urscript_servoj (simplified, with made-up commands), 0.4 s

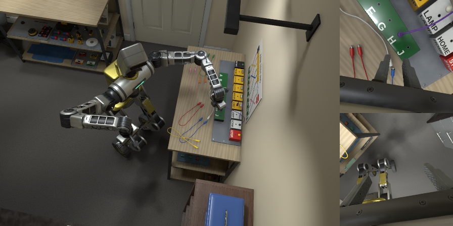R joints -7 126 31 108 -50 97 -148, 339 -318 335, 0 0 -100, 0 -100 0, 110. L joints 95 44 -95 79 -95 92 106, 535 300 127, 5 16 -99, 94 -33 0, 26. Torso joints 325. Base. Camera 836 -627 1634, -30 39 -87, 77 64 3
right: servoj([-0.1290, 2.1948, 0.5410, 1.8763, -0.8645, 1.6865, -2.5779])
right: rq_move(0)
left: servoj([1.6573, 0.7723, -1.6601, 1.3852, -1.6653, 1.5991, 1.8450])
left: rq_move(195)
set_torso([0.325])
set_base([0.000, 0.000, 0.0000])

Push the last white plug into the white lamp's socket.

left: servoj([1.5369, 0.8473, -1.5475, 1.3556, -1.4330, 1.4950, 1.9579])
set_base([0.000, 0.000, -0.0001])
